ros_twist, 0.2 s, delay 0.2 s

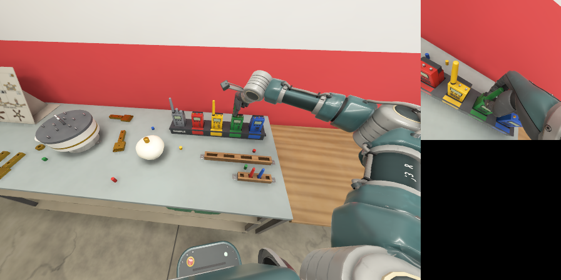R 629 -214 952, 4 14 -99, 97 -24 0, 0, tips 15 36 123, 16 57 125, 7 44 64, -10 41 57, -21 40 52. Base. Head -9 50. Camera 129 -17 1377, 63 -10 -77, -16 -99 0

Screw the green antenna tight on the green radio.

twist: {linear: {x: -0.002, y: 0.003, z: 0.000}, angular: {x: 0.00, y: 0.01, z: -1.81}}
gripper: {position: 0.000}
thumb: {thumb_x: 0.007, thumb_y: 0.003, thumb_z: 0.002}
index: {index_x: 0.000, index_y: 0.000, index_z: 0.000}
middle: {middle_x: 0.000, middle_y: 0.000, middle_z: 0.000}
ring: {ring_x: 0.000, ring_y: 0.000, ring_z: 0.000}
little: {little_x: -0.003, little_y: 0.006, little_z: -0.007}
cmd_vel: {linear: {x: 0.000, y: 0.000}, angular: {z: 0.00}}
head: {pan: 0.00, tilt: 0.00}
